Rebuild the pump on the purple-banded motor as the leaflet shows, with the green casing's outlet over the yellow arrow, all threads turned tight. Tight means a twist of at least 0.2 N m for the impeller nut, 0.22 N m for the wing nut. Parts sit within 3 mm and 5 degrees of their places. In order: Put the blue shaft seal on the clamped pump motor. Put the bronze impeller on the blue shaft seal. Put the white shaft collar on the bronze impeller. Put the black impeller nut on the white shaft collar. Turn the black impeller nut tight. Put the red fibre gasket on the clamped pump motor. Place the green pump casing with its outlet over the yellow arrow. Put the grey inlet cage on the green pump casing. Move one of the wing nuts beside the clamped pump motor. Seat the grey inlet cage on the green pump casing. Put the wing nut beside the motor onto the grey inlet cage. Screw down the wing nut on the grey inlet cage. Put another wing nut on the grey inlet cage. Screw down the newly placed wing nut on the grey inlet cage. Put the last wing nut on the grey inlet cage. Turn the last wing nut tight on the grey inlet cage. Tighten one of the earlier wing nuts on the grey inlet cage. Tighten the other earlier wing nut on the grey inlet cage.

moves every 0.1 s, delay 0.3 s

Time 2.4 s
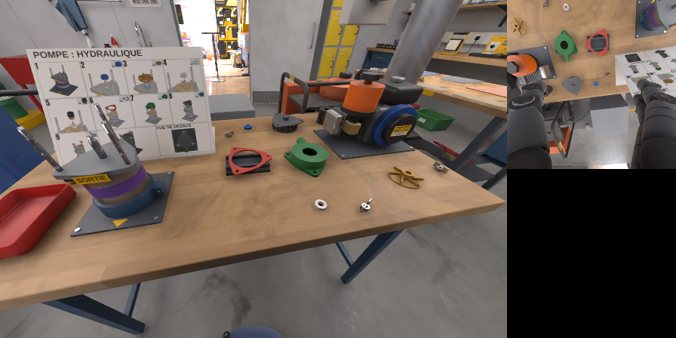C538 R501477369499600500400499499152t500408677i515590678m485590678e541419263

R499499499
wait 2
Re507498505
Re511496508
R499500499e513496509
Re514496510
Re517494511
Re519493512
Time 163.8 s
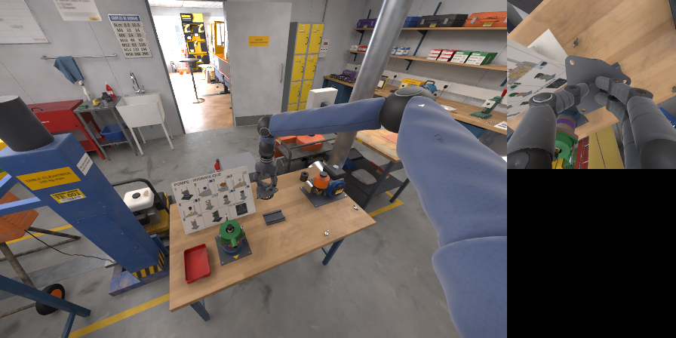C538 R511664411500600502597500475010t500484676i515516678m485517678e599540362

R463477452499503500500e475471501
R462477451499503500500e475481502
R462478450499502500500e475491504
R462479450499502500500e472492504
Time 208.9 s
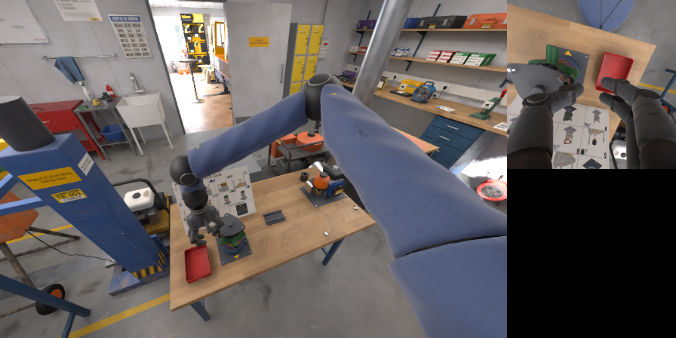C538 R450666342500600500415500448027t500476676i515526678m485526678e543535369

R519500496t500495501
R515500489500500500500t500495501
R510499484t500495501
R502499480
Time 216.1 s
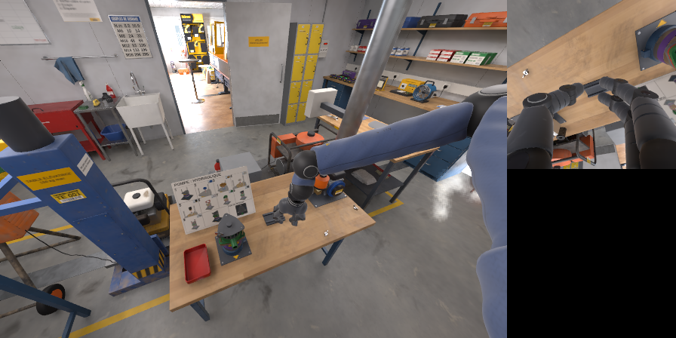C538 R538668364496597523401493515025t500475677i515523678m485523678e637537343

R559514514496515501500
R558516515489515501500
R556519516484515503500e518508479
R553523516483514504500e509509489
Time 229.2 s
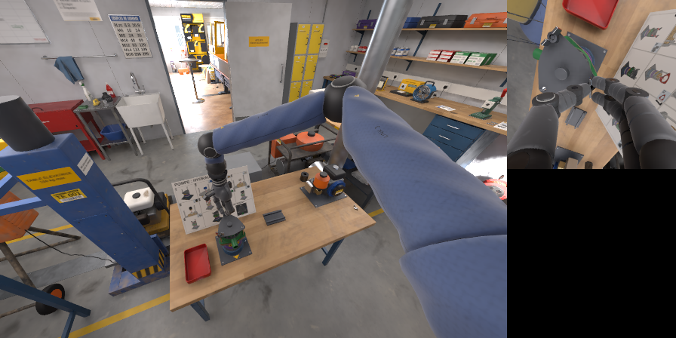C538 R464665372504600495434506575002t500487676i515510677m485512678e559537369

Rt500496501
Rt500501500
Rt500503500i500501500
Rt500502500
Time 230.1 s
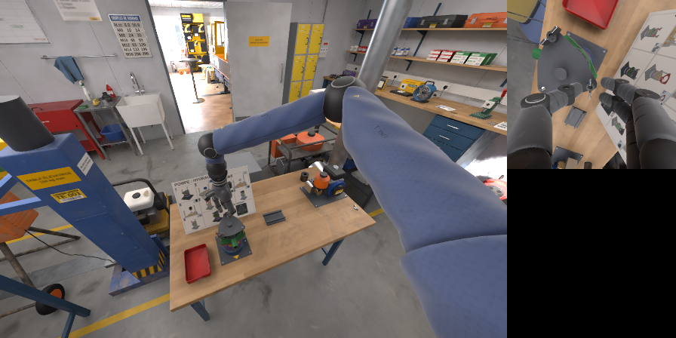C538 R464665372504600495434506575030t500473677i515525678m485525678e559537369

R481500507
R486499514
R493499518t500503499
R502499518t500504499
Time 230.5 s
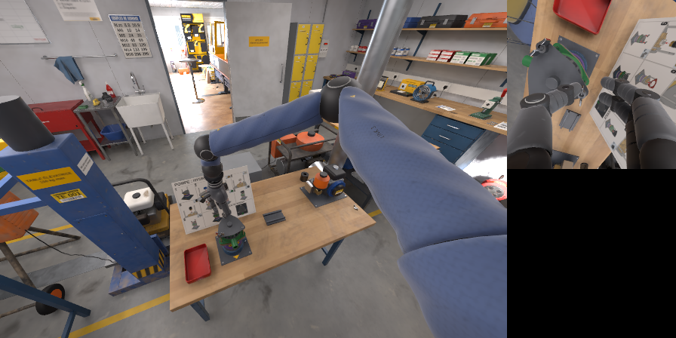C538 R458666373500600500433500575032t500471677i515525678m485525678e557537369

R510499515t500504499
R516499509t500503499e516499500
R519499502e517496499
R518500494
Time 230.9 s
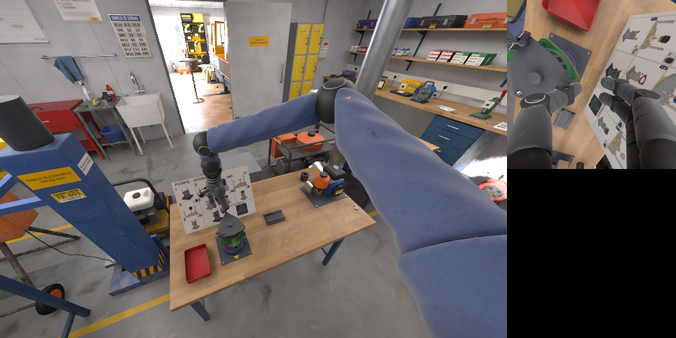C538 R456666380500600500434500575030t500473677i515525678m485525678e555538369

R515500487500500500500t500498501
R508500482t500496501
R500500479t500495502
R492500481t500494502
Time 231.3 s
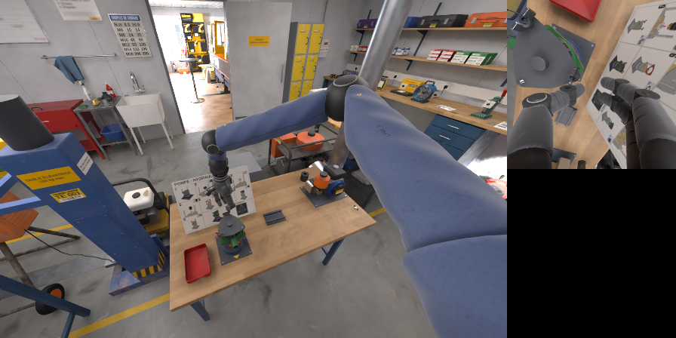C538 R463665380500600500434499575025t500477675i515525678m485525678e561536369

R485499485
R480499492t500497501
R478499500e481501501
R482499508
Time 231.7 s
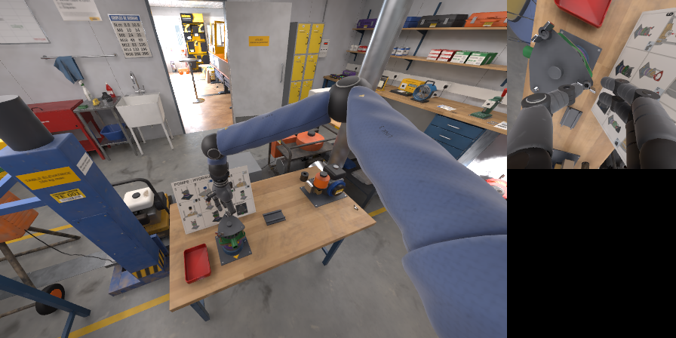C538 R463666373499600500434499575030t500472677i515525678m485525678e562537369

R487499514t500503499
R495499517t500505498
R503499518t500506498
R511499515
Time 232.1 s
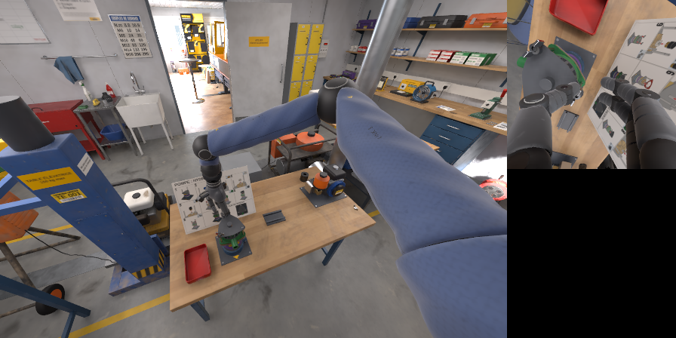C538 R456666374500600500434500575035t500468678i515525678m485525678e555538369

R517499510
R519499501e516496499
R518499493e516497499
R514499486t500498501e513499499
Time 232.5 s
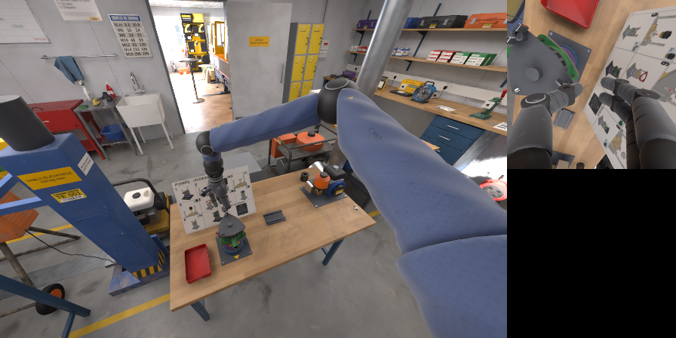C538 R458666381500600500434500575028t500474676i515525678m485525678e556539369

R507500480t500497501e509502500
R498500479t500496501
R491500482t500495501
R484500487t500495501
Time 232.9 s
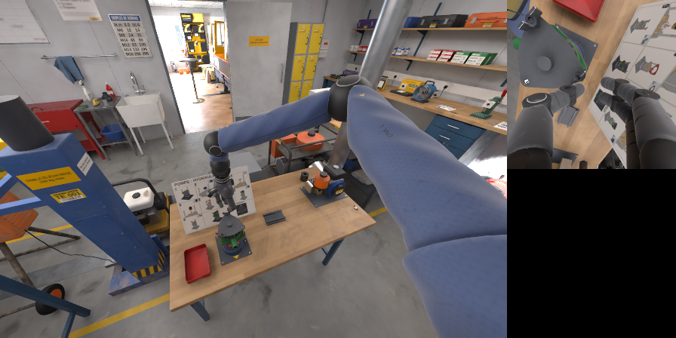C538 R465666378499600500434499575026t500477675i515525678m485525678e562536369

R480499493t500497501
R479499501
R482498509t500502500
R488498515
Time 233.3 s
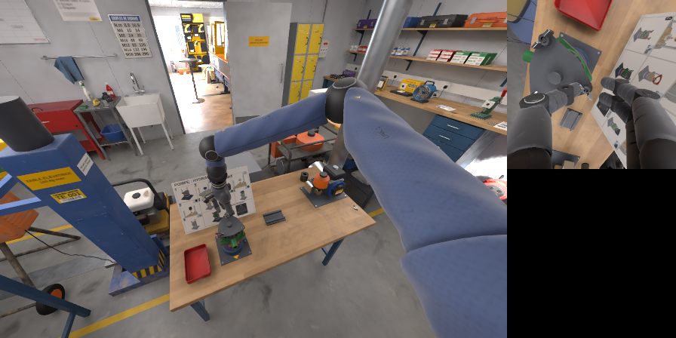C538 R461667372500600500434499575032t500470677i515525678m485525678e560538369

R496499518t500505499e497500500
R505499517t500506499e504499500
R513499515t500506499e511499500
R517500508e516500500
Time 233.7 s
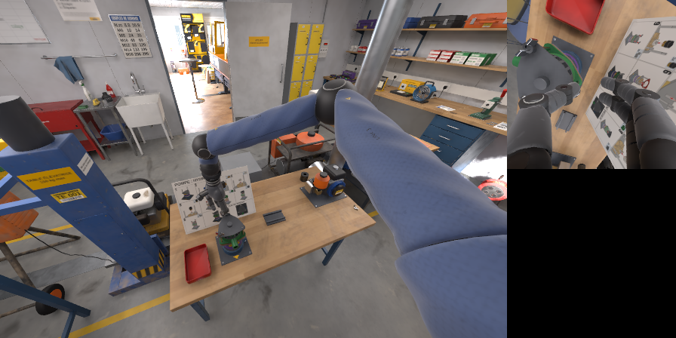C538 R455667376500600500434500575034t500468678i515525678m485525678e555539369

R519500501e516498499
R518499492e516499499
R514499485t500497500
R505500480t500496501
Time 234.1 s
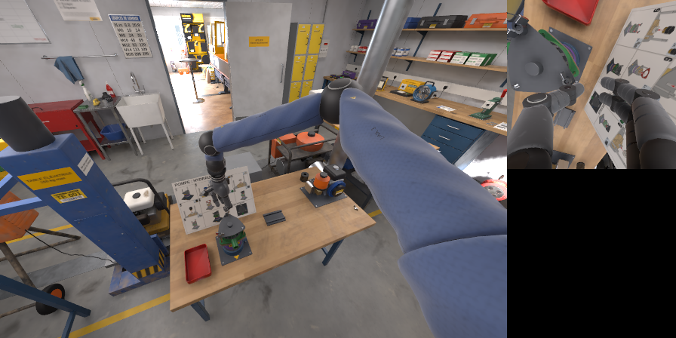C538 R460667381499600500434500575026t500476676i515525678m485525678e558538369

R498500479t500495501
R490500483t500494501
R483499487t500495501
R479499494
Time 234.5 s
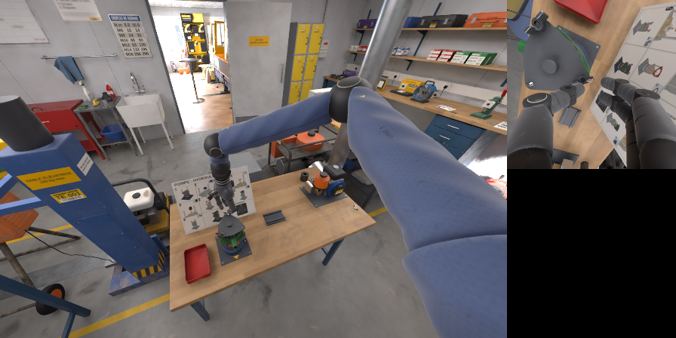C538 R465667376499600500434499575026t500476676i515525678m485525678e563537369

R479499502e482502501
R483499510t500502500e484499500
R489499516t500504499
R498499518t500505499
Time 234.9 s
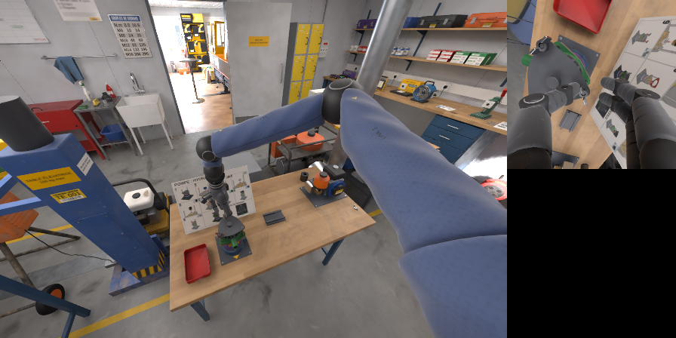C538 R459667372500600500434500575034t500469677i515525678m485525678e558539369

R506498517t500506499
R514499514t500506499
R518500508
R520500499
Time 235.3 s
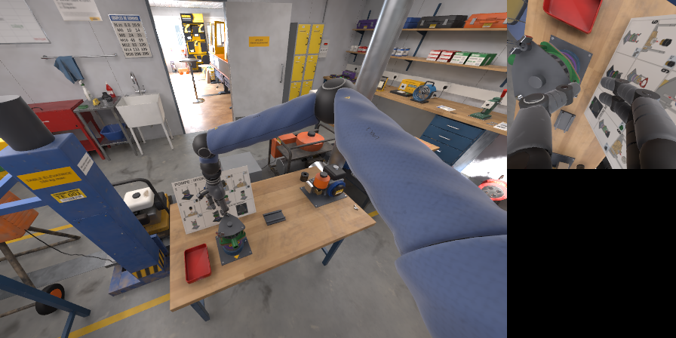C538 R456667378500600500434500575032t500470677i515525678m485525678e554538369

R518499490
R512499484t500497500e510497499
R504499480t500496501e505500500
R495500481t500495501e499504501
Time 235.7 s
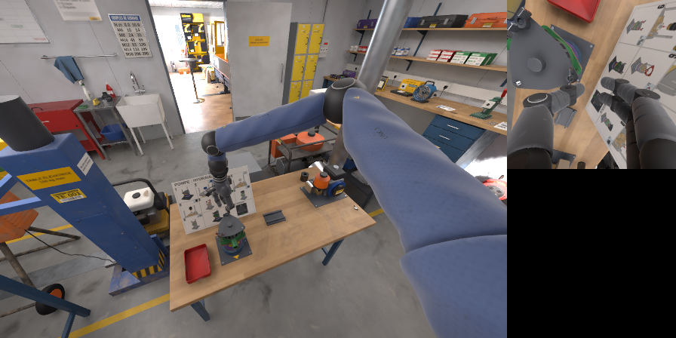C538 R463667381499600500434500575026t500477676i515525678m485525678e560538369

R490500483t500494501e493505501
R491500489t500495501e492501500
Re496500500
R497498498
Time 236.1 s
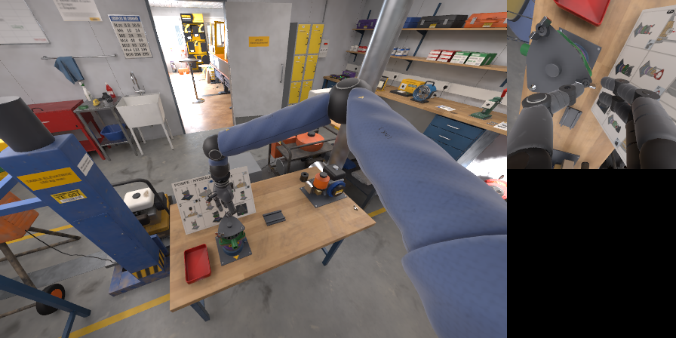C538 R464667374499600500434499575028t500474676i515525678m485525678e563538369

Rt500501500
R498498498t500501500
R498490498t500505498i500497499m500498499
R498481499t500510497i500493498m500494499
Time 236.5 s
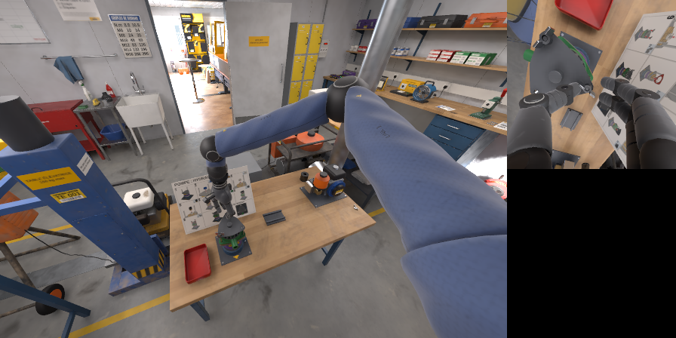C538 R463667372500600500433499575033t500470677i515525678m485525678e561537369

R498472500t500516495i500490497m500490497
R503470500501499500500t500513496i500491498m500491498
R525480505504496502500t500495503i500504502m500504502
R547494510509493504500t500491504e558492492
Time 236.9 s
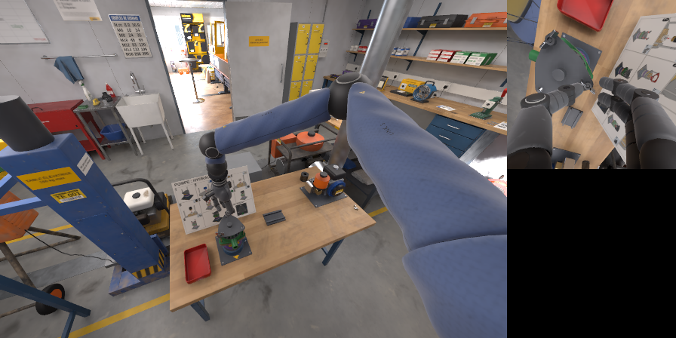C538 R463662372499600500434499575022t500477675i515521677m485521677e562535368

R557502512516492507500i500507502e571495487
R557505510521492508500e575501483
R555508509524492506500e571511482
R553509510525493504500e567516480
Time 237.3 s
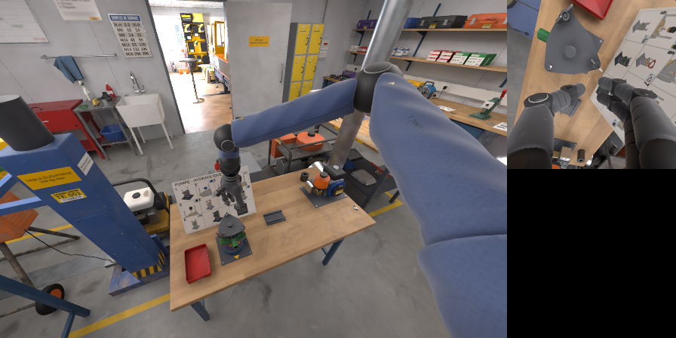C538 R477656376495599510428489569023t500477676i515521678m485522678e576529366

R553509511521494500500e559516479
R556510512516494495500e556516477
R557509513510494492500e553513475
R558510513505494490500e548507474
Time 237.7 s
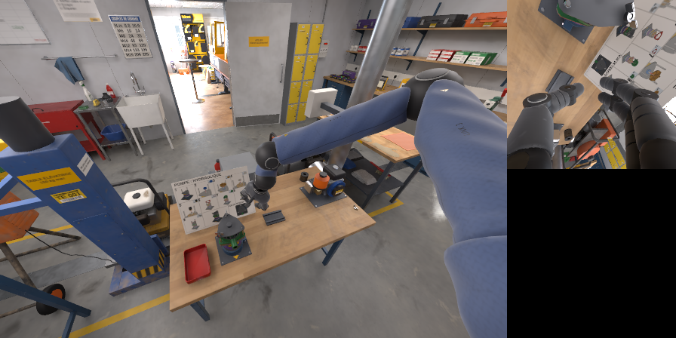C538 R500659382484589542424461552025t500475677i515523678m485523678e605531359

R557510514503494490500e542502474
R556509514502494490500
R556508514501495489500
R557509514501495489500e534503474
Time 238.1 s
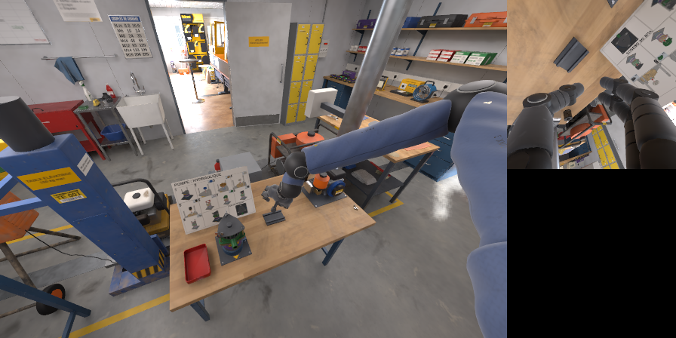C538 R525664389489585552415465539026t500475677i515523678m485523678e627535349

R556509514501494489500
R556509513501494490500e541523467
R556508514500495490500e545537461
R558509514500495490500e538530464
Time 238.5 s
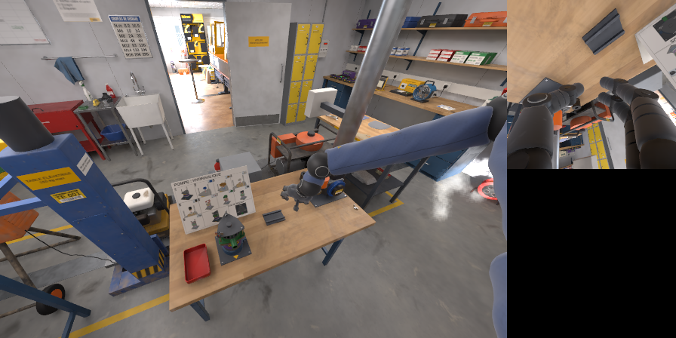C538 R551668396498585553407478531026t500475677i515523678m485523678e643536338

R558509514500494490500e529513469
R556508514500494490500e523505473
R554507514500494490500e524515471
R556509514499494490500e523519472
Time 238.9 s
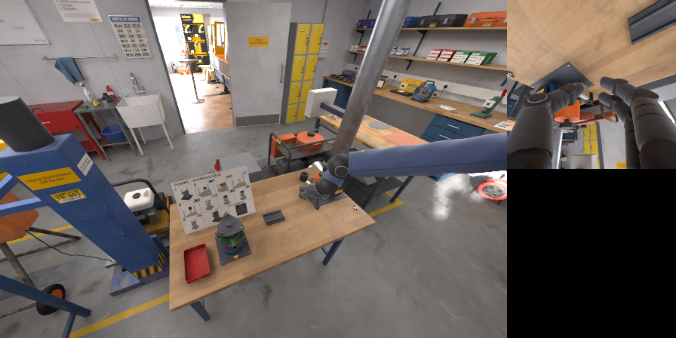C538 R576673403506585553403492522026t500475677i515523678m485523678e659546324

R557509514498494491500e517509475
R557508515497494492500e513502482
R557507515490494494500
R556508515483494498500
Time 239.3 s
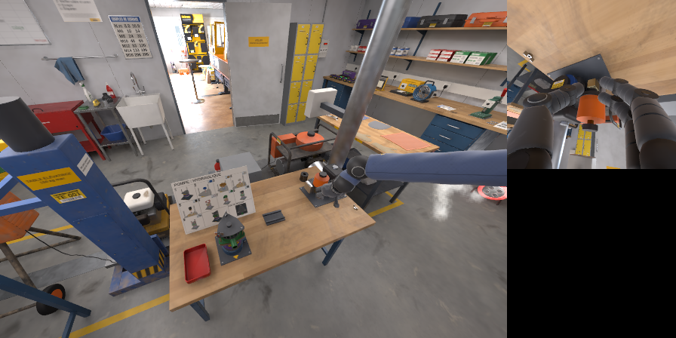C538 R602677409513584552401507513026t500475677i515523678m485523678e670551312

R553508516478493502500e490494515
R550508515476493504500e483501525
R546507515477494505500e480512529
R543509513480494506500e475515534
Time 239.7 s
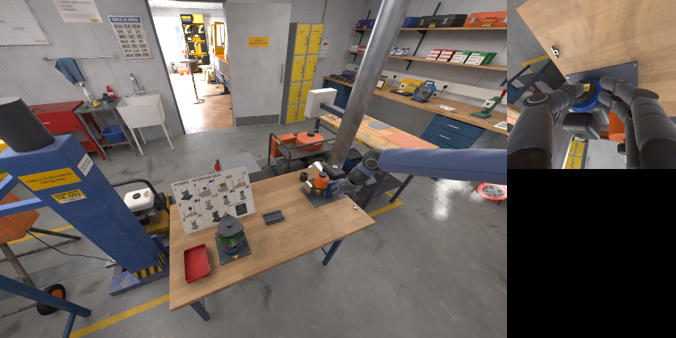C538 R626682416513592537401514501026t500475677i515523678m485523678e672550308

R541511511484494505500e471514537
R539513510490495503500e473513533
R530514507495496501500e479515525
R517514503e486517515
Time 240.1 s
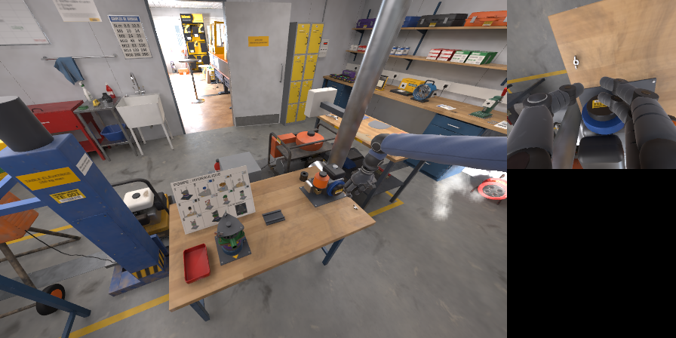C538 R647687422502600507401503487026t500475677i515523678m485523678e665551318

R507509501500499499500e491513509
Re494508507
hold
hold
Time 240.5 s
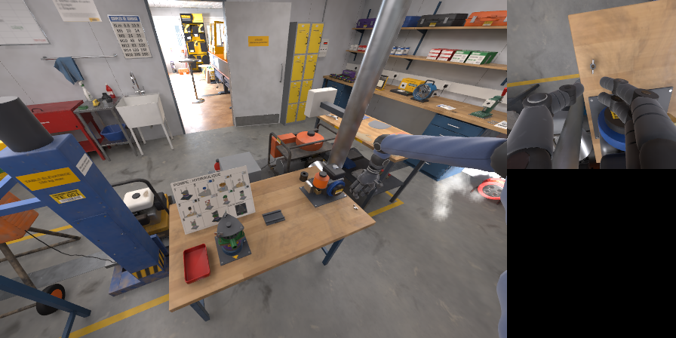C538 R658693425499600499402499482026t500475677i515523678m485523678e657556326

R499500498
hold
hold
hold
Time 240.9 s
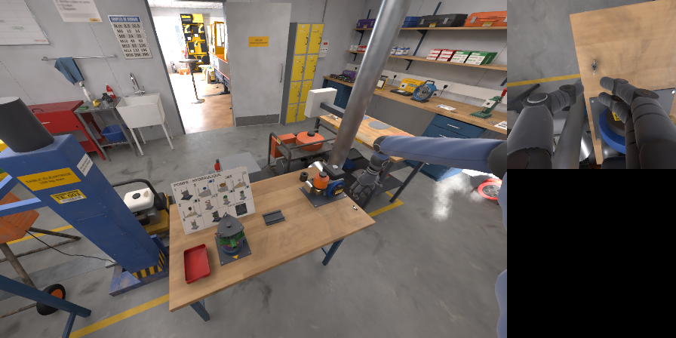C538 R658695425500600499402499482026t500475677i515523678m485523678e656558327

hold
hold
R499497499
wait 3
R498506494
